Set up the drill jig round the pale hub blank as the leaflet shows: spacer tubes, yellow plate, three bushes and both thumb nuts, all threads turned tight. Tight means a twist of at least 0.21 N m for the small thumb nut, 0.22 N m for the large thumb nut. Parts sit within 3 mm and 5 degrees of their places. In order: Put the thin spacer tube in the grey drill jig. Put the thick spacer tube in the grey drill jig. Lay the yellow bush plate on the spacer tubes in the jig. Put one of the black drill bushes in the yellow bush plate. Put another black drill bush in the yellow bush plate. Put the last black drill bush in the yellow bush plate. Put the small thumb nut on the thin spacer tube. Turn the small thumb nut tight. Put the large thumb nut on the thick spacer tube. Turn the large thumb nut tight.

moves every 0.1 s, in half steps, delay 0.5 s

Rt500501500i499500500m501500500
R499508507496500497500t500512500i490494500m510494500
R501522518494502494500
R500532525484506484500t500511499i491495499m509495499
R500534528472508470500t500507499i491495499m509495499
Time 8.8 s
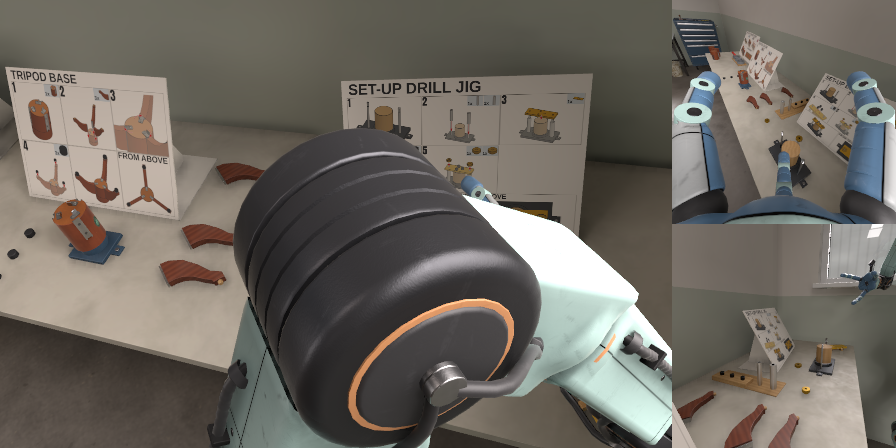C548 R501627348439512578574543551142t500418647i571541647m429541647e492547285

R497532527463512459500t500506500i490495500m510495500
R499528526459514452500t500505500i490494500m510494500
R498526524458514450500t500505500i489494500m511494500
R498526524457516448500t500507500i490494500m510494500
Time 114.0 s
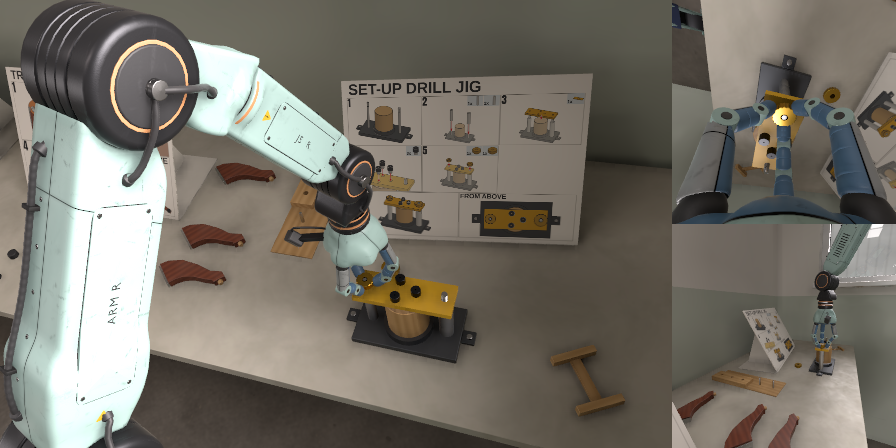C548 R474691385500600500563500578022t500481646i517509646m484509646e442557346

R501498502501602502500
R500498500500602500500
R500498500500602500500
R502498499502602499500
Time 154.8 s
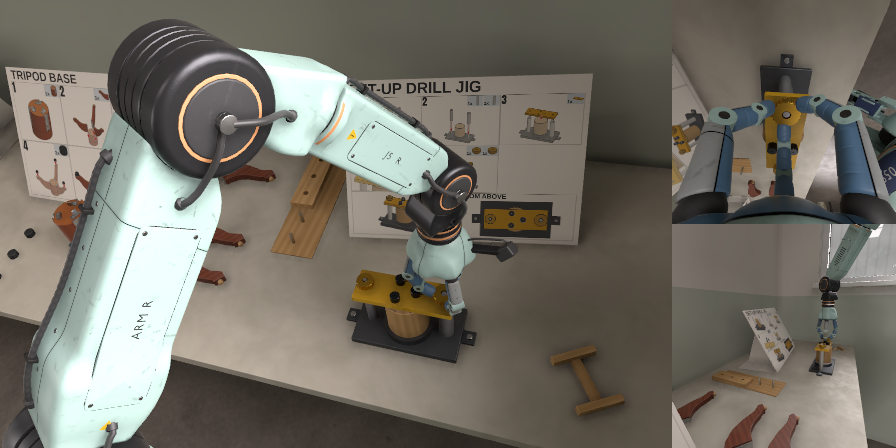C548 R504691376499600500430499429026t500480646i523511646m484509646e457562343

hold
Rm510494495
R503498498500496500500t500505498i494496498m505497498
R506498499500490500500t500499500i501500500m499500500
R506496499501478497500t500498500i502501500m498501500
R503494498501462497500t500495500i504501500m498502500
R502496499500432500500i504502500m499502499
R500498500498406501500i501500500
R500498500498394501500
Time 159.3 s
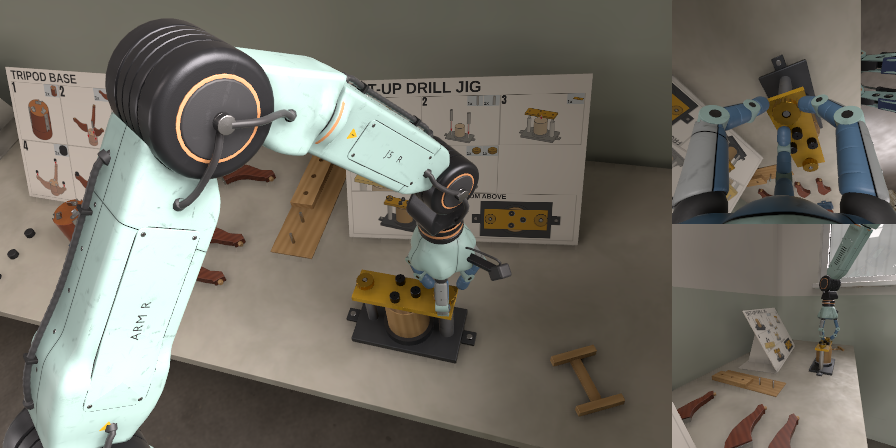C548 R505690376500600500406500465037t500473646i523513647m477513647e457562342

R500500500500586500500t500504500
R500500500500600500500t500502499i496498499m504498499
R499500498500604500500t500506497i491495497m509495497
R497500499502602499500t500510495i486493494m513492494
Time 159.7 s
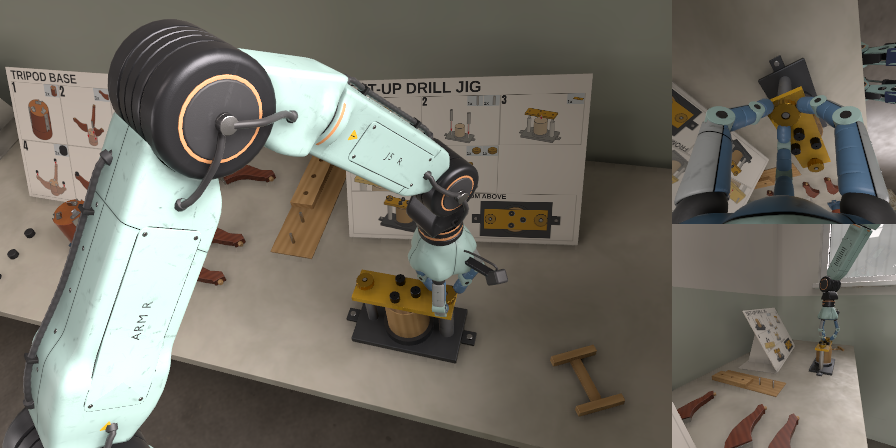C548 R505691376500600500403500475031t500478646i522513647m480511647e457562342

R498500501502602499500t500511495i486493494m512493494
R498500501500602500500t500512495
R498500501501602502500m512495495
R499500503501602502500t500511495
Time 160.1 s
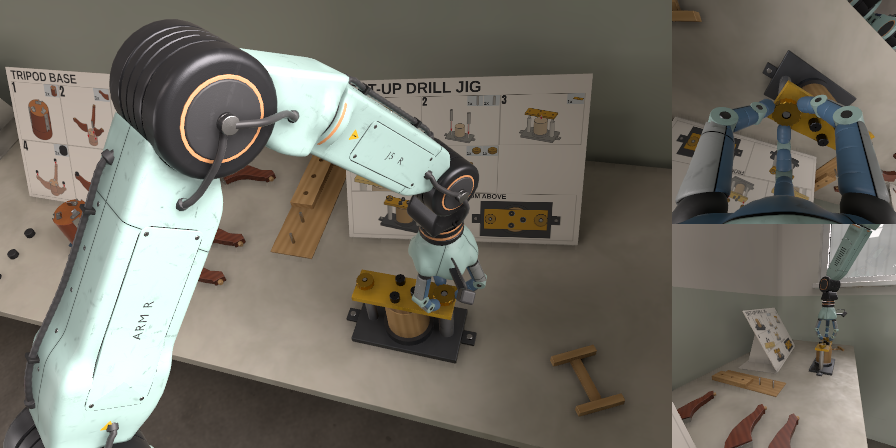C548 R505691376500600500408500538029t500479647i523512647m482511646e457562342

R499500503500602500500
R497500504502604499500
R497500504502604499500
R498500505502602499500i489494495m512497494
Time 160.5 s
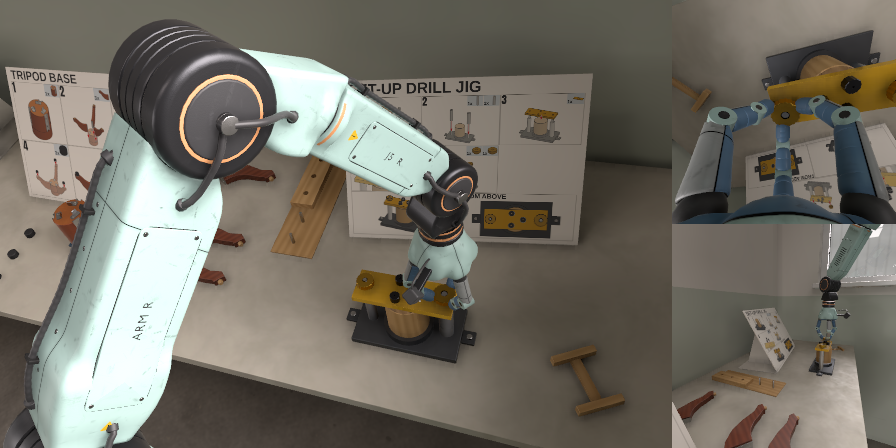C548 R505691375500600500461500592027t500479647i521511646m483508646e457562342

R498500505502602499500
R501500506503602501500
R501500506503602501500
R501498506502602499500i491492495m514497494
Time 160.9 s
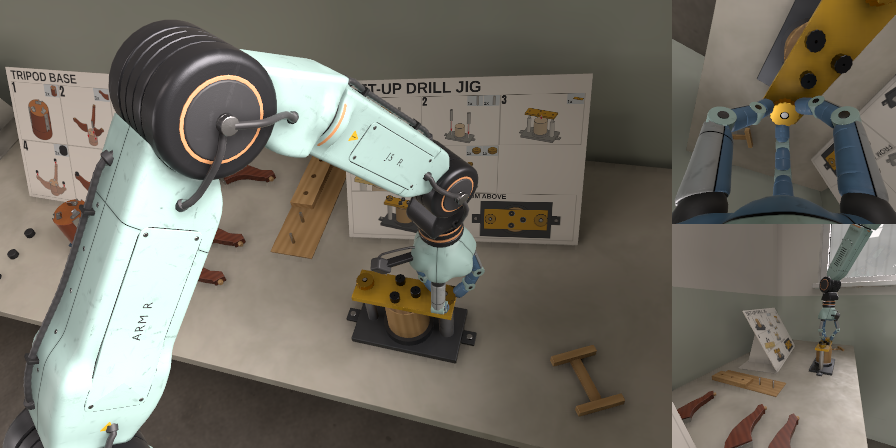C548 R505691375500600500537500593027t500478647i520511646m482508646e457562342

R502498508502604499500
R504500507502602499500
R504500507502602499500
R504498507502604499500
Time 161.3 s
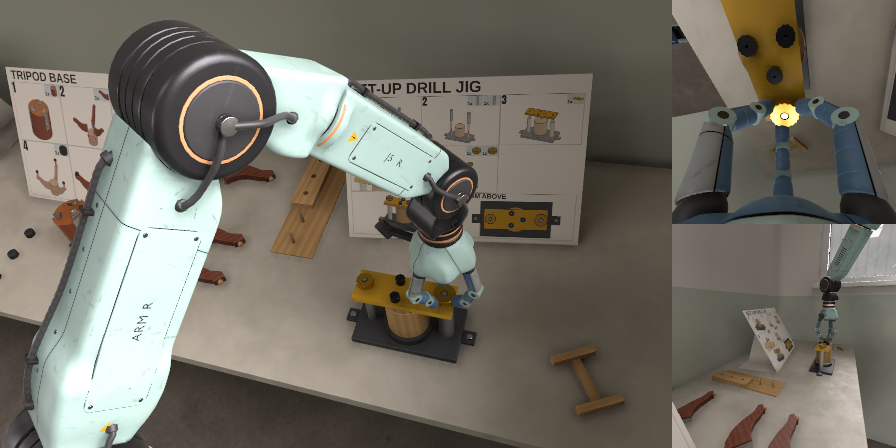C548 R505691375500600499592501540027t500479646i520511646m482508645e457562342

R506498506502604499500
R506500506502602499500
R506498506501602497500
R507498505501604497500
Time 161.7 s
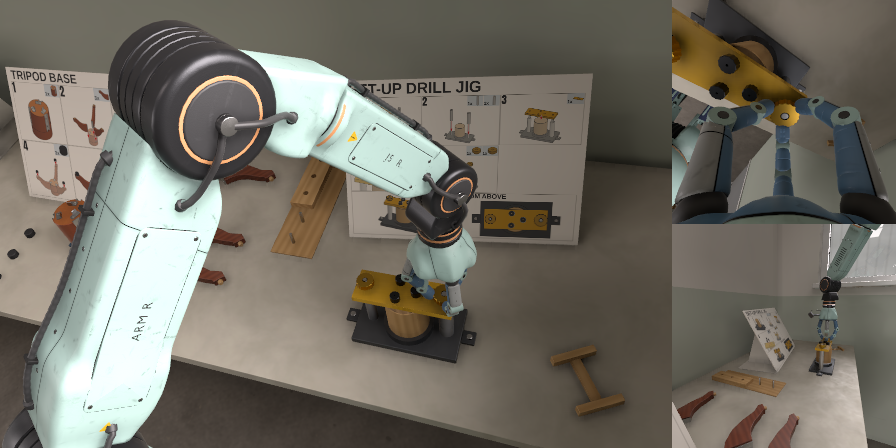C548 R504691375499600499593500464027t500479646i520511646m482508646e457562342

R506500503502602499500
R506498503502602499500
R505498502502600499500
R505498502502588499500
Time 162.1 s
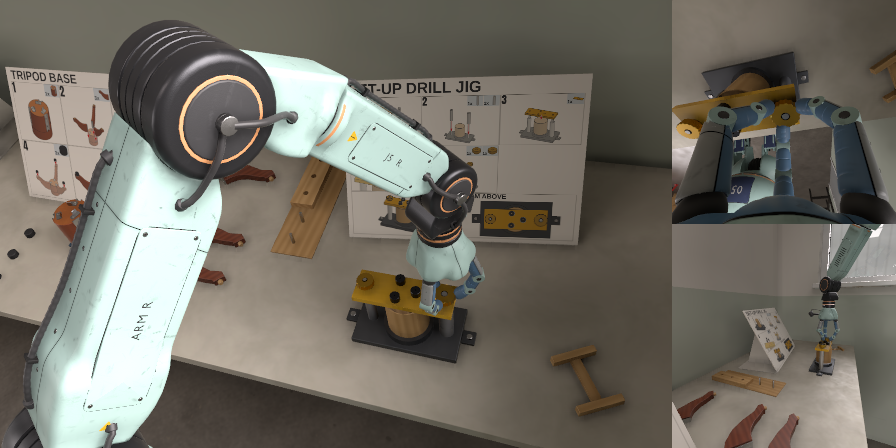C548 R504691375499600499541500409027t500479646i520511646m482509646e457562343

R506498499500570500500i489490494m513494494
R504498500499538498500
hold
hold
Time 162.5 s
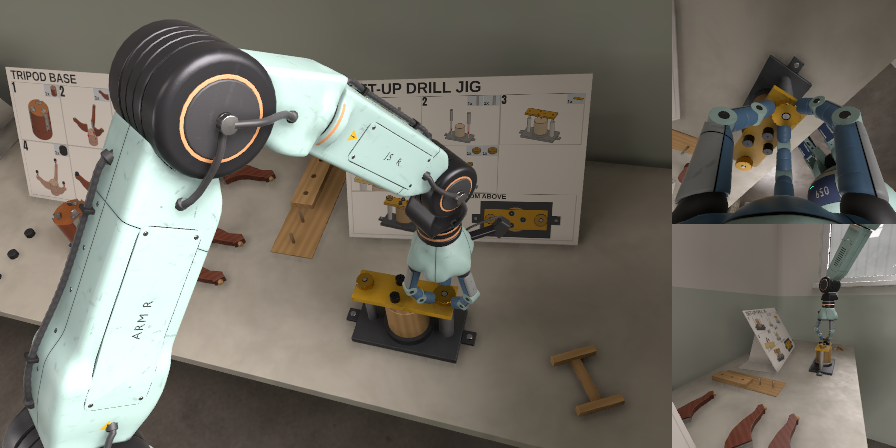C548 R504691376499600500466500406027t500480646i521512646m483510646e457562343

R503498498500500500500
R500500500
Ri488491495m512493495
hold
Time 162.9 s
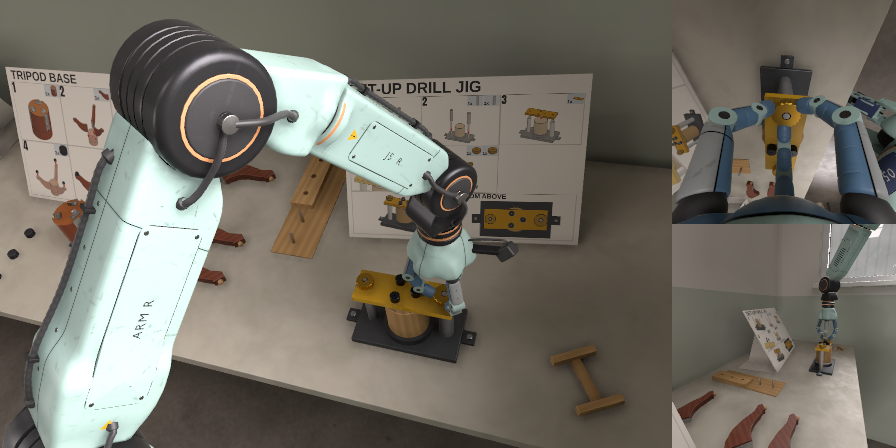C548 R504691376500600500430500428027t500480646i521511646m483510645e457563343

hold
R500500500
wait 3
Ri487492495m510494495
R503498498500498500500t500505498i494496498m505497498
R505498497500494500500t500499500i501500500m499500500
R506496499502480499500t500498500i502501500m498501500
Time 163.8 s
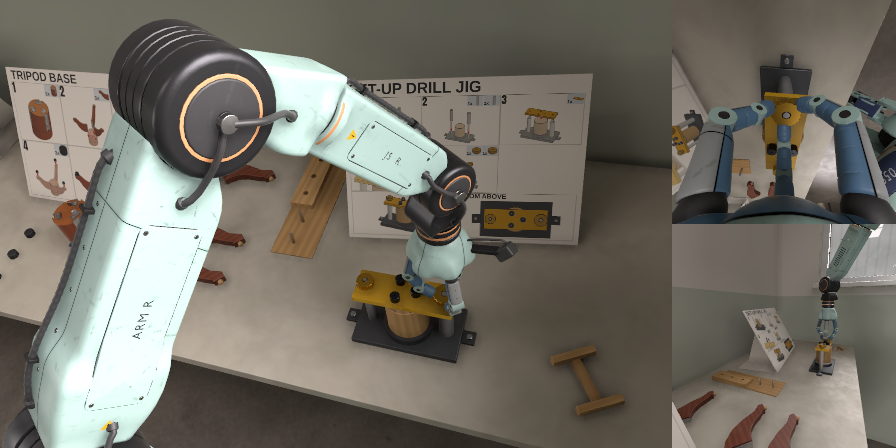C548 R504691376500600500430499429026t500480646i522511647m484509646e457562343

R504494500502462499500t500496500i505502500m497502500
R502496499500432500500t500494500i505503500m496504500
R500498500498404501500i501502500m496504499
R500498500498392501500t500496500m496504499
R500500500500390500500m498502500
R500500500500390500500m500500501
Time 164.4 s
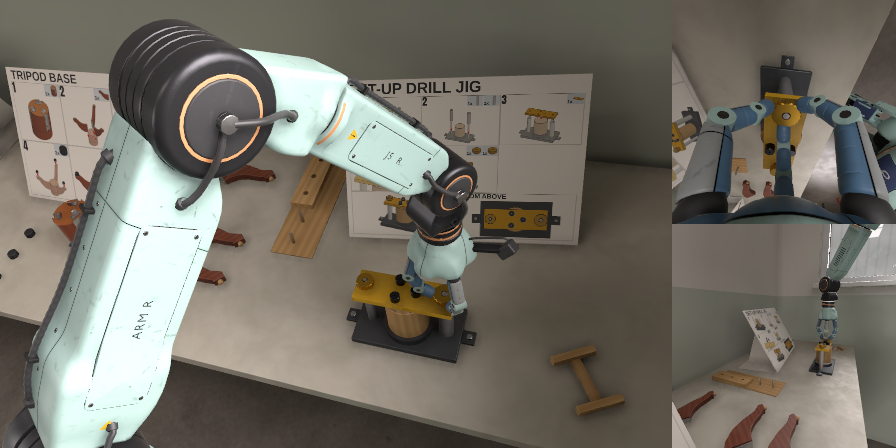C548 R505691376500600500435500424030t500479646i523512647m480510647e457562342

R500500500500390500500
R500500500500390500500
R499500498500390500500
R500500500500390500500
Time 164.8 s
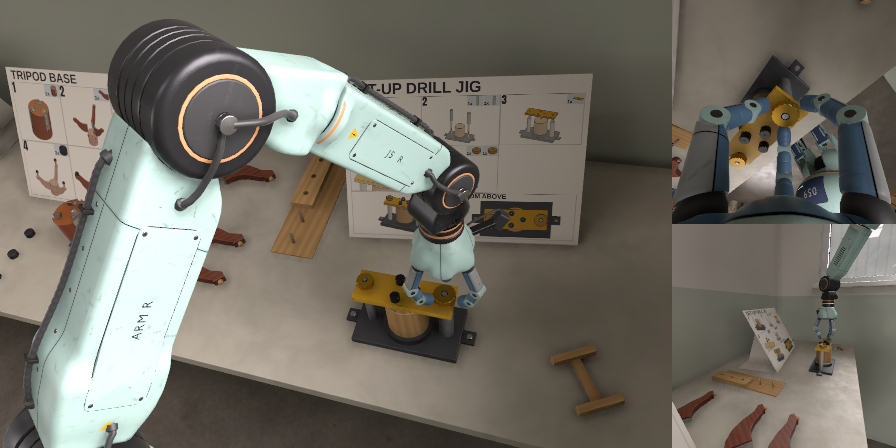C548 R505690376499600500495499400041t500473646i526514647m476514646e457562342

R500500500499392498500
R500500500497390499500
R500500500498390501500
R500500500498390501500
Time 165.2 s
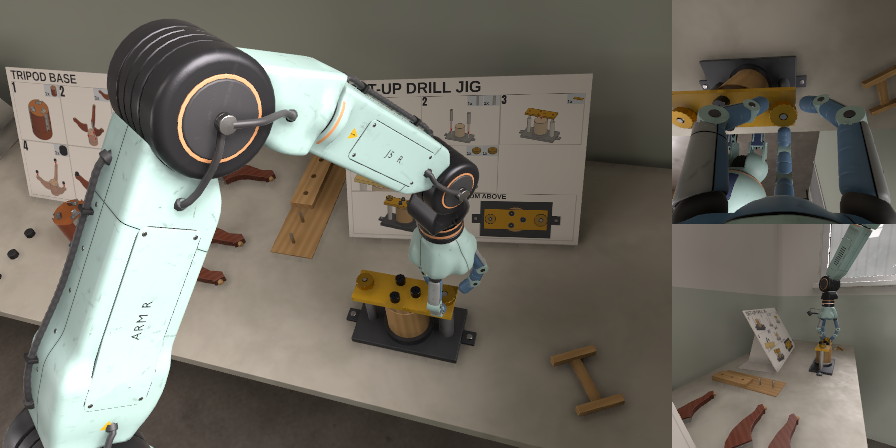C548 R505690376500600500571500429041t500472646i525514647m475515647e457562342

R500500500500390500500
R500500500500390500500
R500500500498390501500
R500500500498390501500
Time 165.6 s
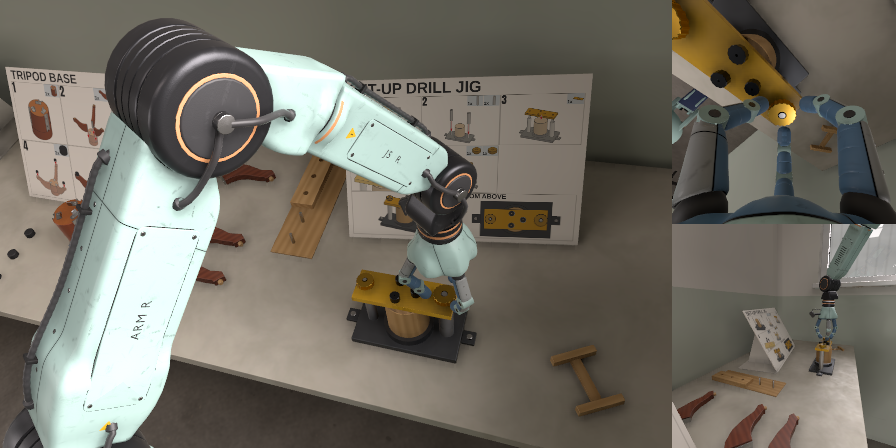C548 R505690376500600499600500505041t500472646i525514647m476514647e456562342

R500500500500390500500
R500500500500390500500
R500500500499390498500
R500500500499390498500
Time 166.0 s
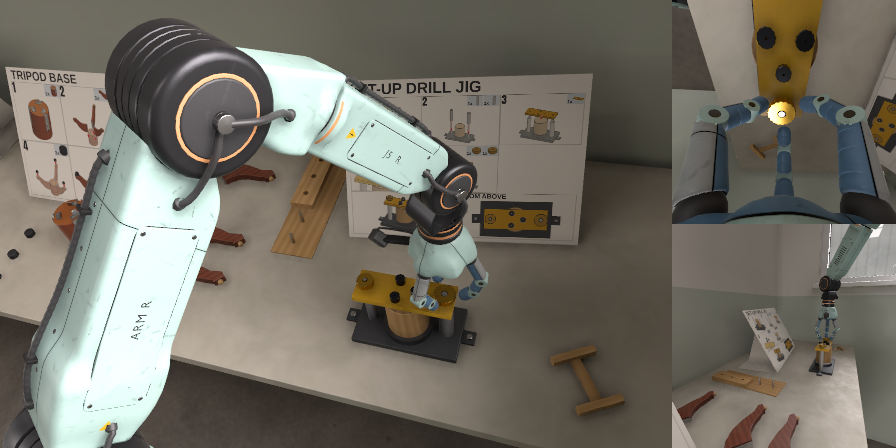C548 R505690376500600500563500577041t500472646i525514647m476514647e456562342

R500500500498390501500
R500502500498388501500
R500504500500392500500
R500504500500410500500
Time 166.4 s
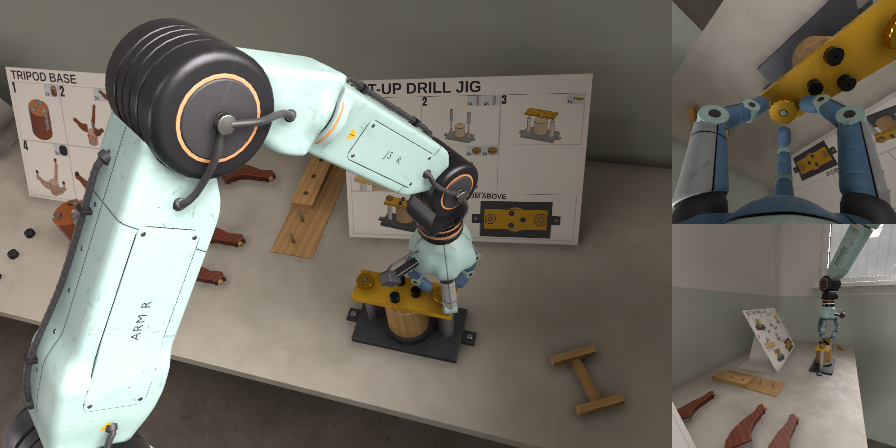C548 R505690376500600500485500599041t500472646i525514647m476514647e457562342

R500504500499430498500
R500504500499460498500
R500502500500488500500
hold
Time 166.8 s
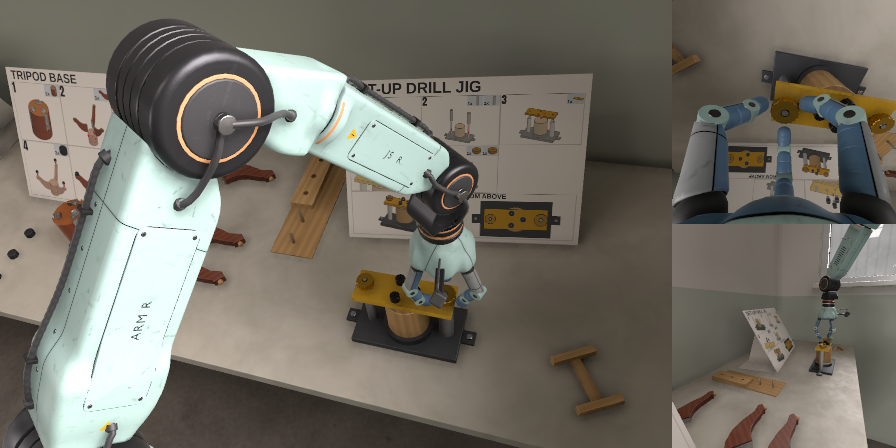C548 R505690376500600500416500554041t500472646i525514647m476514647e457562342

hold
R500500500500502500500t500504501i495497500m505497500
R500500500500504500500
R500500500500506500500t500505500i495497500m505497500
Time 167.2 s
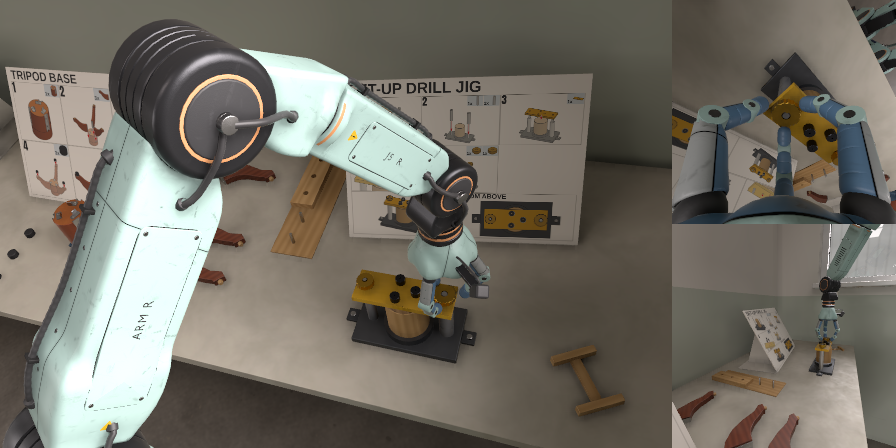C548 R505691376500600500400500505041t500472646i525514647m476514647e457562343

R500498500500508500500t500506500i499500500m505497500
R500498500500516500500t500506500m505497500
R500500500500528500500t500506499i500500499m505497499
R500502500500554500500t500509496i486492494m512493494
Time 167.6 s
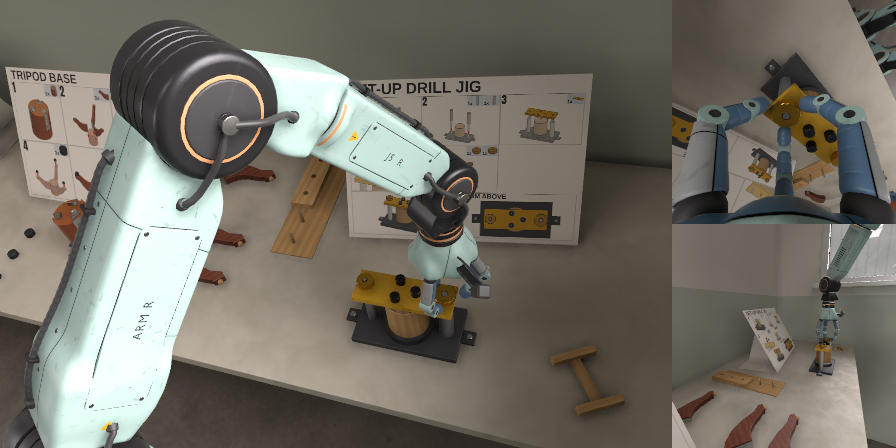C548 R505691376500600500400500505040t500472646i524514647m476514647e457562343

R498502501500580500500t500515492i476487488m519487488
R498500501500590500500t500518490i472486485m523485485
R498500501502594499500t500521489i471486483m525484483
R501500502502594499500t500524487i469486481m528483480
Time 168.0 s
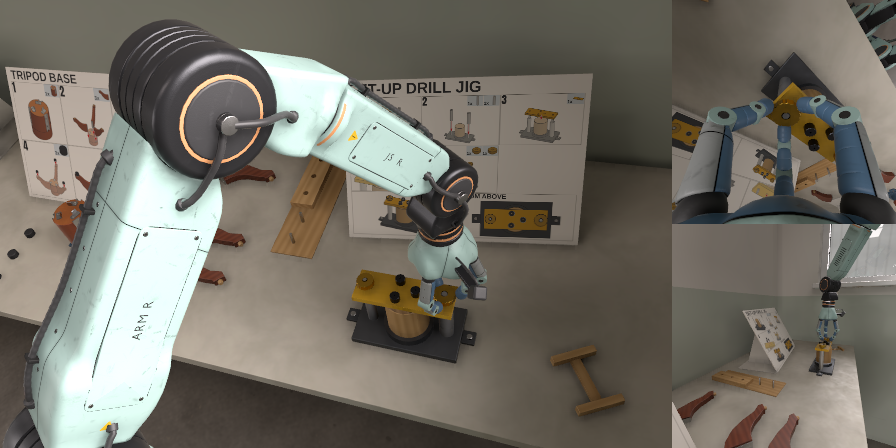C548 R505691375500600500401500513030t500478647i522513647m482511648e457562342

R501498502501594502500t500526485i466485478m531482477
R499498503501594502500
R500498504502594499500
R500498504502594499500
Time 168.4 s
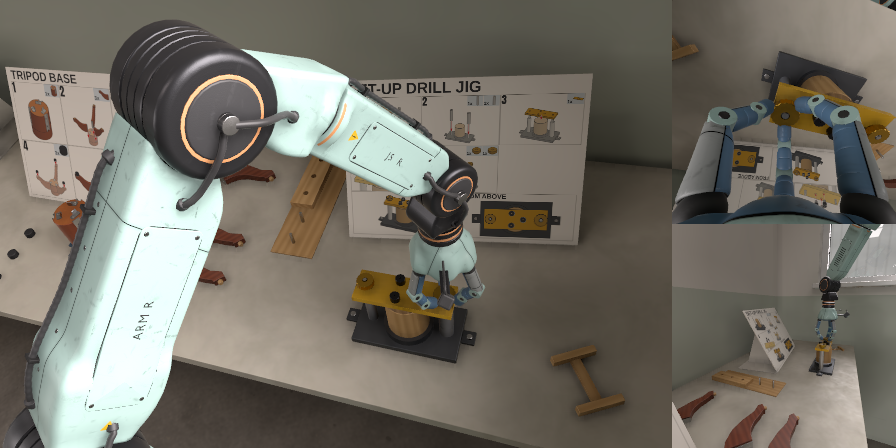C548 R505691375500600500421500561027t500479647i521510646m483510647e457562343

R500498504502592499500
R500498504502594499500
R501498506502594499500
R501498506502594499500i467486479
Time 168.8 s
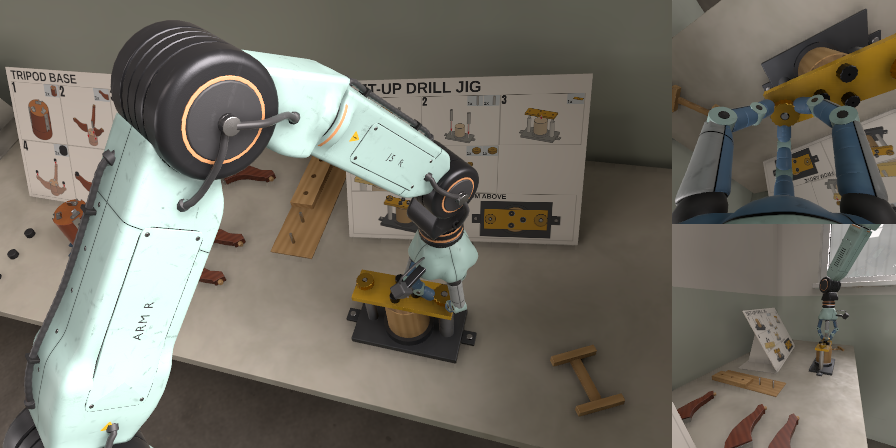C548 R505691375500600499480500598026t500479646i520509646m483510646e457563343

R503498505502594499500
R503498505502586499500
R503498505502580499500
R503498505502566499500
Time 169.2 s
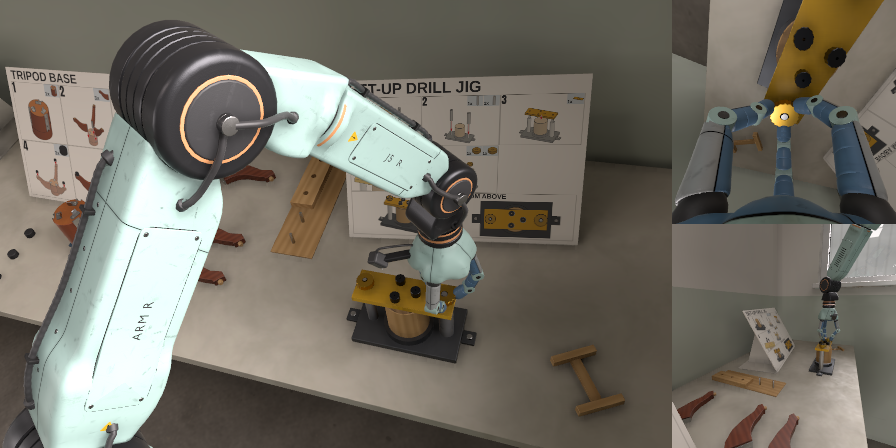C548 R505691375500600499549500587026t500479646i520509646m483510646e457562343

R503498505502554499500
R505498504502552499500i469486480
R505498504502550499500
R505498504502550499500
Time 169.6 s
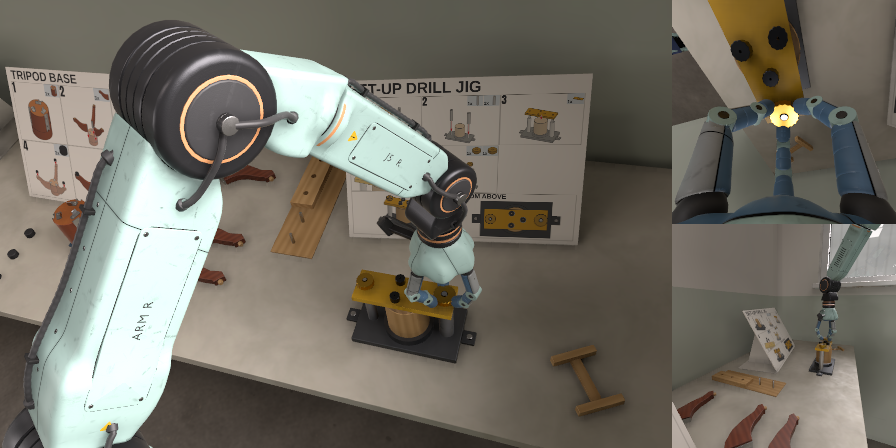C548 R504691375500600499594500535026t500479646i519509646m482509647e457563343

R505498504502550499500
R505498504502550499500
R504498503502550499500
R504498503500550500500
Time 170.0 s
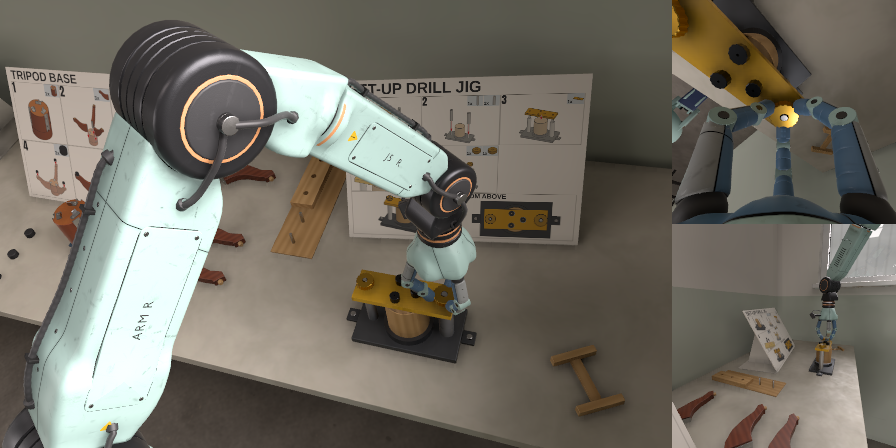C548 R504691375500600499600500490026t500480646i518510646m482509647e457563343

R504498503500550500500
R504498503502548499500
R504498503502550499500i468488480m532480476
R504498503502550499500
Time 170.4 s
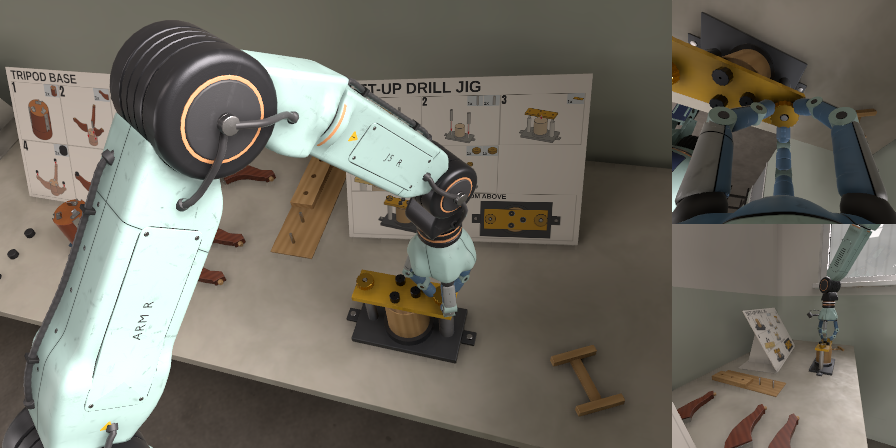C548 R504691375500600499589500454025t500480646i519510646m482510647e457563343

R504498503502550499500t500524487i466491480m530477476
R504498503502550499500
R504498503502550499500i465493479m529475476
R504498503499538498500
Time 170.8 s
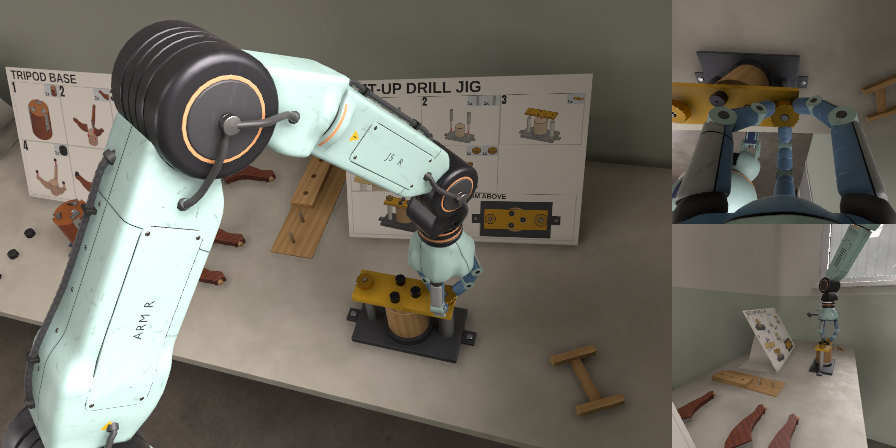C548 R504691375499600499566500425025t500480645i520508646m483512647e457563343

R504498503499524498500i464495479m528472475
R503498501502518499500
R500500500500496500500t500522488i463497480m526470475
hold
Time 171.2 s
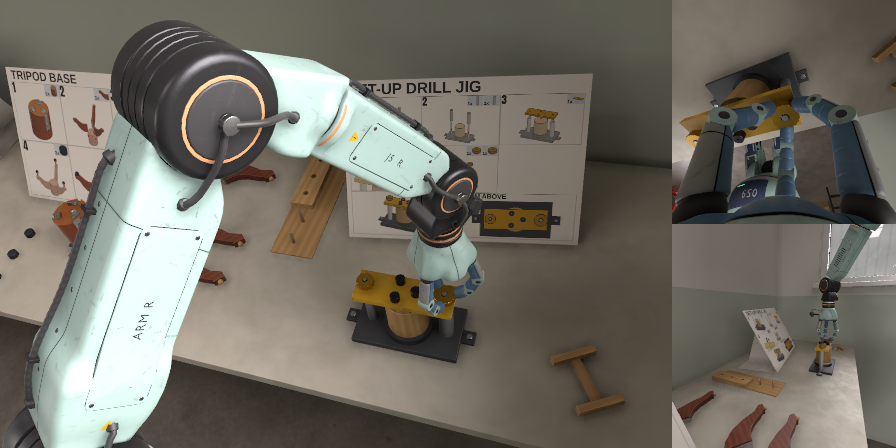C548 R504691375499600500534500406025t500481645i521507646m484514647e457563343

Ri463497480m526469475
hold
Ri463498480
R500500500500500500500t500515493i474498488m521479485
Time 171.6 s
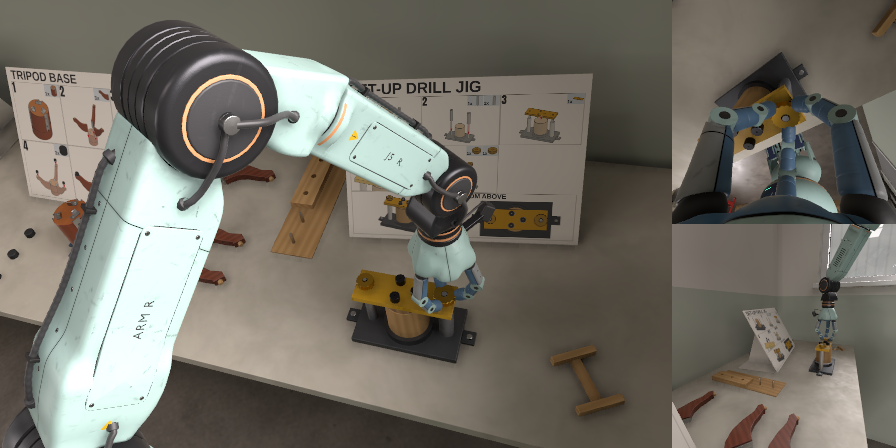C548 R504691376500600500513500401025t500482645i521506646m485516646e457563343

R500500500500494500500t500504499i493500498m505494498
R500500500500488500500t500498500i501501500m499501500
R500498500500484500500t500497500i503502500m497502500
R500496500500482500500t500493500i505503500m494503500
R500492500500482500500t500479500i516512499m481507499
